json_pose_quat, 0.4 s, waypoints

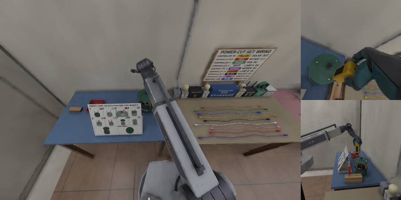R 600 360 389, -2 -4 -100, 100 -4 -2, 35, tips 11 18 122, 25 67 123, 8 70 123, -8 28 64, -17 31 56. Base. Camera 28 192 893, 62 17 -77, 27 -96 0
{"arm": {"position": [0.600, 0.360, 0.389], "rotation": [0.006, 0.721, 0.692, -0.023], "gripper": 0.035, "thumb": [0.011, 0.018, 0.122], "index": [0.025, 0.067, 0.123], "middle": [0.008, 0.070, 0.123], "ring": [-0.008, 0.028, 0.064], "little": [-0.017, 0.031, 0.056]}, "base": [0.000, 0.000, 0.000]}

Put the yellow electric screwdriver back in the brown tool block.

{"arm": {"position": [0.601, 0.358, 0.415], "rotation": [0.003, 0.769, 0.639, -0.022], "gripper": 0.020, "thumb": [0.019, 0.061, 0.104], "index": [0.021, 0.048, 0.118], "middle": [0.005, 0.046, 0.114], "ring": [-0.008, 0.029, 0.064], "little": [-0.016, 0.031, 0.057]}}
